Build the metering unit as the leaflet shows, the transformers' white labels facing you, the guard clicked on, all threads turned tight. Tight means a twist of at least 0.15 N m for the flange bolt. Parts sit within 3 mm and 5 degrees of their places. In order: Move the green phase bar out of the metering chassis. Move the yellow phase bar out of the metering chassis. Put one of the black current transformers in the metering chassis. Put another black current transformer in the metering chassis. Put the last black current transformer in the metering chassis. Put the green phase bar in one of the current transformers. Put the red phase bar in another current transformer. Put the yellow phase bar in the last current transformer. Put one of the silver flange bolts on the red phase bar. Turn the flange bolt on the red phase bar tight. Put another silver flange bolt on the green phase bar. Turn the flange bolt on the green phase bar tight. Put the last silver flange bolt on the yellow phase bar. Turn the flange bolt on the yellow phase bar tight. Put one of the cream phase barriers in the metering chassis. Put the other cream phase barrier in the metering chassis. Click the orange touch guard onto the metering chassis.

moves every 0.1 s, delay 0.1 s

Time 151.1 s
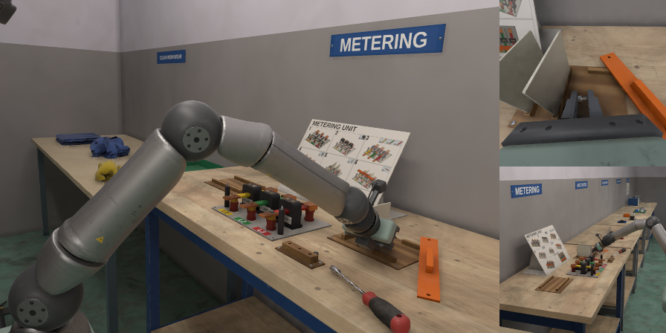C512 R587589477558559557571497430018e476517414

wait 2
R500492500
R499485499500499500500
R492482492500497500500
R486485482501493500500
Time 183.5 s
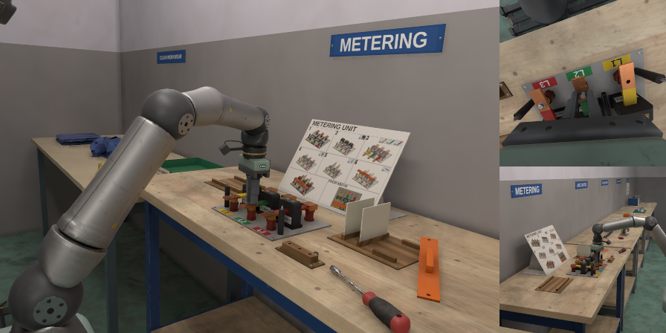C512 R505579520500600500441500581017e463514441

R501501500500445500500
R500500500500444500500
R500500500500444500500
R500500500500445500500e513506494
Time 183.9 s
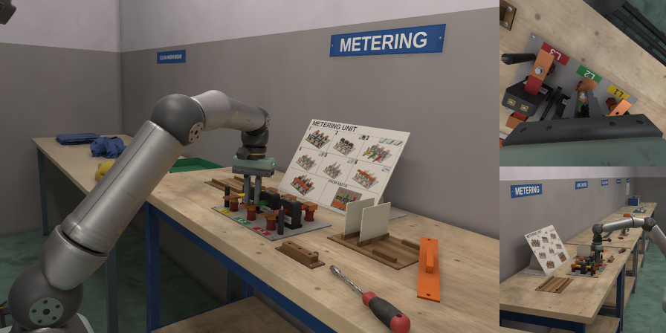C512 R505579520500600500400500509017e468516438

R500500500500445499500
R501500500500445500500
R499500500500444500500
R501501500500444500500e514510495
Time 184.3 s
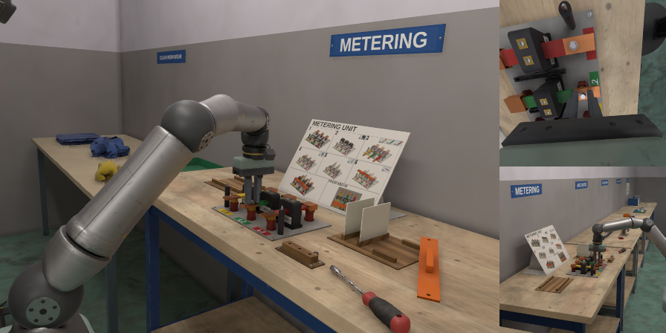C512 R505579521500600500427500431017e473519436

R500500500500445500500
R500500500500445500500
R499500500500445500500
R500500500500446500500e514512496
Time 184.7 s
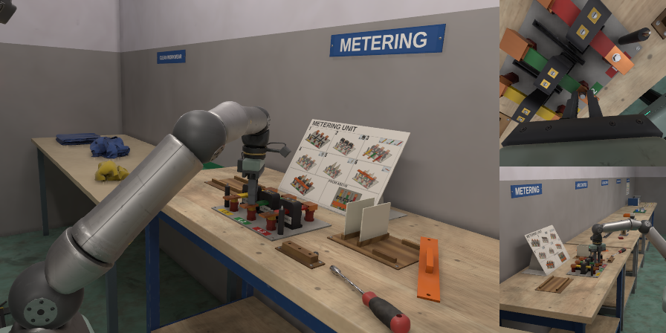C512 R505579521500600500493500400017e477522435

R501500500500452500500
R501500499500462500500
R499500500500479500500
R500500500500493500500
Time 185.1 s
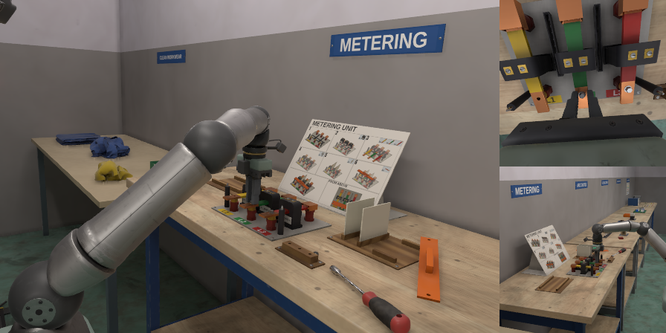C512 R505579520500600500560500420017e482526433

hold
hold
R500500500500500500483
hold
